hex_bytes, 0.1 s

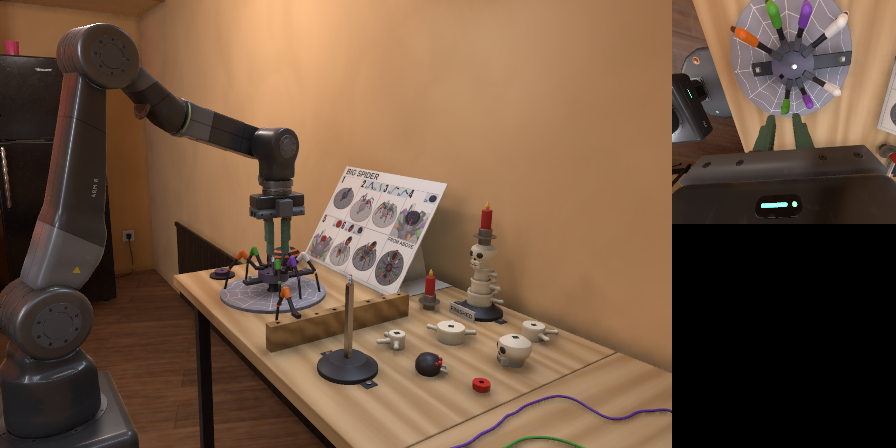R -122 296 1069, 1 100 -1, 85 0 53, 24. Base. Camera 427, 0 22 98, 100 -2 0

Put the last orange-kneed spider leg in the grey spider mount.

7AD7CC7E88037F95F3C89800800800
